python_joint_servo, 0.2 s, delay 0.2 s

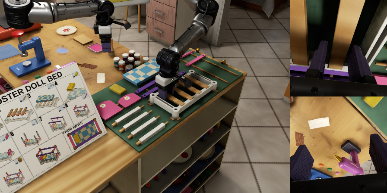R joints 86 44 -99 144 79 -85 25, 301 -150 198, 0 0 -100, 97 -26 -1, 94. L joints 73 14 -96 73 77 -76 85, 573 35 60, 0 0 -100, 41 -91 0, 36. Torso joints 411. Base. Camera 1442 -395 817, -73 28 -63, 35 94 1
right.servo_j([1.501, 0.776, -1.730, 2.509, 1.378, -1.486, 0.434])
right.gripper.move(0.094)
left.servo_j([1.282, 0.244, -1.681, 1.267, 1.347, -1.323, 1.487])
left.gripper.move(0.036)
torso.move(0.411)
base.move(0.000, 0.000, 0.000)

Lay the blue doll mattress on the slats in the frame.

right.servo_j([1.488, 0.745, -1.746, 2.456, 1.348, -1.474, 0.322])
right.gripper.move(0.060)
left.servo_j([1.314, 0.273, -1.664, 1.334, 1.360, -1.362, 1.497])
